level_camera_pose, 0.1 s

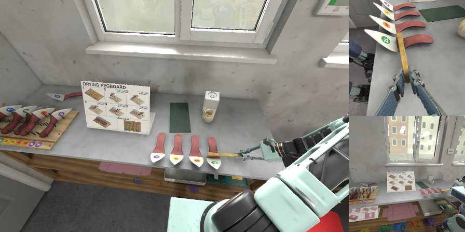R 357 730 351, -69 70 18, 7 -19 98, 13. Base. Head 6 49. Camera 763, 0 75 66, 100 0 0
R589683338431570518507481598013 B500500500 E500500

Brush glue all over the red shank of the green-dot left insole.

R591683338430569518507482598009 E499500
